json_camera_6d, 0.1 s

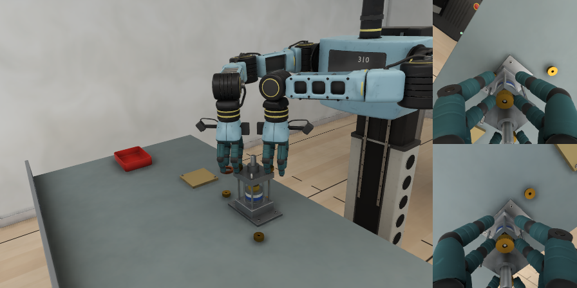R 42 58 897, 7 93 37, 24 -38 90, 25, tips 19 -21 131, 19 20 131, -19 21 131, -19 -21 131. L 160 61 868, 6 93 37, -31 37 -88, 26, tips 18 21 131, 19 -21 131, -19 -19 129, -19 19 130. Base. Camera 530, -6 -93 -37
{"right": {"position": [0.042, 0.058, 0.897], "rotation": [-0.970, -0.028, 0.243, 0.236, -0.378, 0.895], "gripper": 0.025, "thumb": [0.019, -0.021, 0.131], "index": [0.019, 0.020, 0.131], "middle": [-0.019, 0.021, 0.131], "ring": [-0.019, -0.021, 0.131]}, "left": {"position": [0.160, 0.061, 0.868], "rotation": [0.949, 0.061, -0.311, -0.311, 0.365, -0.878], "gripper": 0.026, "thumb": [0.018, 0.021, 0.131], "index": [0.019, -0.021, 0.131], "middle": [-0.019, -0.019, 0.129], "ring": [-0.019, 0.019, 0.130]}, "base": [0.000, 0.000, 0.000]}

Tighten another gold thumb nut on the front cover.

{"right": {"position": [0.043, 0.062, 0.886], "rotation": [-0.905, 0.211, -0.368, -0.419, -0.308, 0.854], "gripper": 0.026, "thumb": [0.019, -0.021, 0.131], "index": [0.019, 0.021, 0.131], "middle": [-0.019, 0.021, 0.131], "ring": [-0.019, -0.021, 0.131]}, "left": {"position": [0.160, 0.056, 0.878], "rotation": [0.950, -0.169, 0.263, 0.306, 0.331, -0.893], "gripper": 0.026, "thumb": [0.018, 0.021, 0.131], "index": [0.019, -0.021, 0.131], "middle": [-0.019, -0.017, 0.129], "ring": [-0.019, 0.017, 0.129]}, "base": [0.000, 0.000, 0.000]}
